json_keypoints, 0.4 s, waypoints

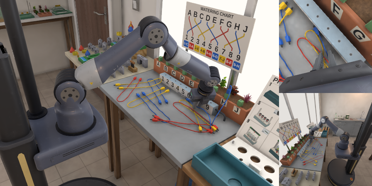R 631 -135 850, 14 33 -93, 91 -41 -1, 18. Base. Camera -159 -787 1532, 48 70 -53, 83 -55 1
{"arm": {"points": [614.0, -174.0, 962.5, 613.5, -127.2, 850.5, 648.0, -142.5, 850.3]}, "base": [0.0, 0.0, 0.000]}

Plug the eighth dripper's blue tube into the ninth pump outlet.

{"arm": {"points": [618.8, -165.1, 953.2, 618.3, -118.8, 840.9, 652.8, -134.1, 840.8]}, "base": [0.0, 0.1, 0.000]}
